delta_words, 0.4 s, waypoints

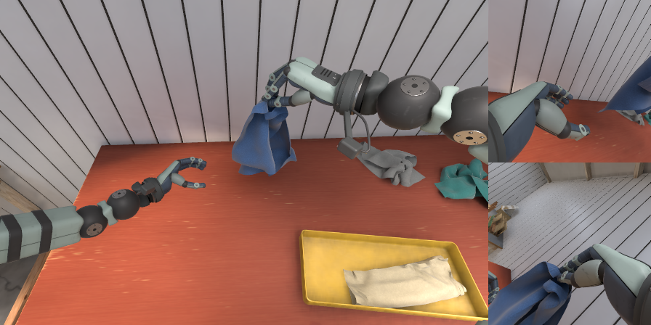R 47 245 353, -60 71 37, -60 -71 38, 0, tips 12 31 106, 18 44 106, 2 42 106, -10 39 102. L -115 512 386, 95 29 9, 7 9 -99, 55, tips 12 -5 104, 17 -73 105, 4 -73 105, -10 -73 102. Base. Head -3 50. Camera 1531, 0 77 64, 100 0 0

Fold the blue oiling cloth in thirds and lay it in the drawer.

R left 1t506544472i496473485m503486492r501494496 L right 18 down 4 away 8 tipnear 4 ccw 3 tipright 7 open 1t500500500i500500500m500500500r500500500 B500500500
